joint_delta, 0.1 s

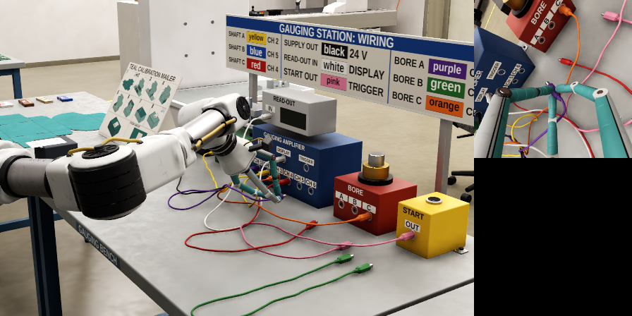R joints 122 65 -99 107 -101 54 28, 716 -225 933, 68 21 -70, -66 -23 -71, 7, tips 0 -6 197, 9 6 199, -12 6 198. Torso joints 183. Base. Camera 61 -1521 1447, 38 88 -28, 92 -40 -1

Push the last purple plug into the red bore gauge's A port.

R473471482425456457528506t500503499i473492488m528495488 B500500500
